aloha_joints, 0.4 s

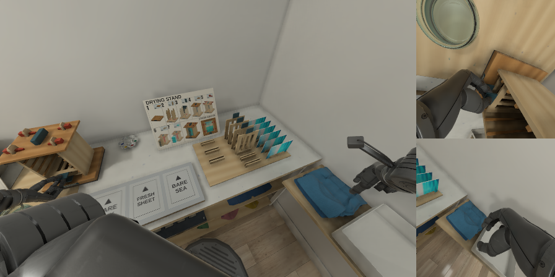R joints 110 66 -112 128 -123 86 -82, 415 -310 266, 0 0 -100, 83 -56 0, 34, tips 15 22 125, 23 71 125, 6 71 126, -10 40 66, -21 39 60. L joints -43 37 70 63 -91 64 -68, 83 782 77, 95 23 -22, 22 3 97, 0, tips 16 -37 123, 24 -52 126, 7 -53 125, -11 -43 56, -22 -39 53. Torso joints 393. Base. Head 23 46. Camera 62 33 666, 64 27 -72, 39 -92 0
[-0.752, 0.650, 1.218, 1.100, -1.584, 1.116, -1.193, 0.00, 0.016, -0.037, 0.123, 0.024, -0.052, 0.126, 0.007, -0.053, 0.125, -0.011, -0.043, 0.056, -0.022, -0.039, 0.053, 1.925, 1.154, -1.957, 2.232, -2.142, 1.500, -1.436, 0.35, 0.015, 0.022, 0.125, 0.023, 0.071, 0.125, 0.006, 0.071, 0.126, -0.010, 0.040, 0.066, -0.021, 0.039, 0.060, 0.393, 0.000, 0.000, 0.000, 0.402, 0.800]

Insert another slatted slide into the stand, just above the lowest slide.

[-0.753, 0.650, 1.219, 1.103, -1.584, 1.116, -1.191, 0.08, 0.016, -0.032, 0.124, 0.024, -0.059, 0.126, 0.006, -0.058, 0.125, -0.011, -0.043, 0.056, -0.021, -0.041, 0.053, 1.925, 1.154, -1.957, 2.232, -2.142, 1.501, -1.436, 0.36, 0.015, 0.022, 0.125, 0.023, 0.071, 0.125, 0.006, 0.072, 0.126, -0.010, 0.040, 0.065, -0.021, 0.039, 0.060, 0.393, 0.000, 0.000, 0.000, 0.402, 0.800]
